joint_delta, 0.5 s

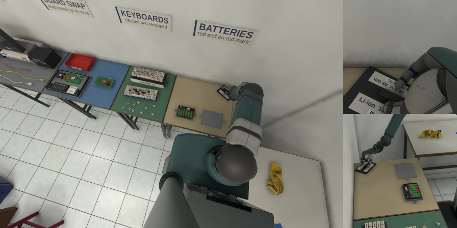R joints 13 97 57 -19 30, 716 -126 30, 26 25 -93, 80 -60 6, 16, tips 15 25 124, 15 68 125, 6 44 75. Torso joints 933. Camera -5 187 1040, 36 9 -93, 25 -97 0

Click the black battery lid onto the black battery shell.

R503522471504498492t500508500i501492500m500500500
